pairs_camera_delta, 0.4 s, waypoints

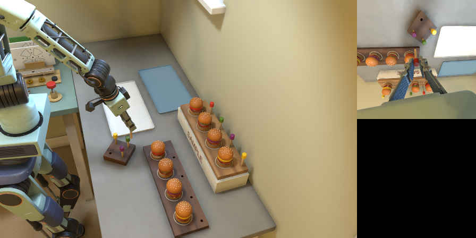R -182 20 1197, 23 56 79, -58 -58 58, 16. Base. Camera 1044, 4 -73 -69

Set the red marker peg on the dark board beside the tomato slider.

position x=+60 y=-1 z=-3 rotation rx=-0.8 ry=+18.8 rz=+16.9 grip=-6 | base forward=+0 left=+0 turn_left=+0.0
